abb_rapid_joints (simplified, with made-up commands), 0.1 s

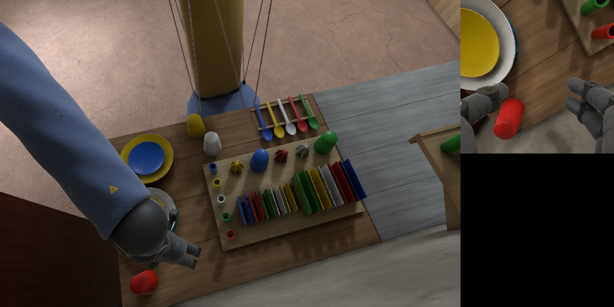R joints 96 40 -123 72 -63 13 74, 895 -445 152, 0 0 -100, 64 77 0, 82, tips 0 -53 176, 15 51 178, -15 51 178. Torso joints 861. Base. Camera 983 -315 927, -37 14 -92, 33 94 1
MoveAbsJ [96.1,39.9,-123.4,72.4,-63.1,13.0,74.2], v10, fine, tool0;
g_MoveTo 82.0;
Set_thumb [0.0,-53.2,176.4];
Set_index [15.2,51.1,177.8];
Set_middle [-15.2,51.5,178.0];
Set_torso [860.5];
Set_base [0.0,0.0,0.0];

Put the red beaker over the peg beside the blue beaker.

MoveAbsJ [94.9,40.0,-124.4,64.7,-62.6,15.5,66.4], v400, fine, tool0;
g_MoveTo 82.7;
Set_thumb [0.0,-53.5,176.4];
Set_index [15.2,51.5,177.8];
Set_middle [-15.2,51.8,178.0];
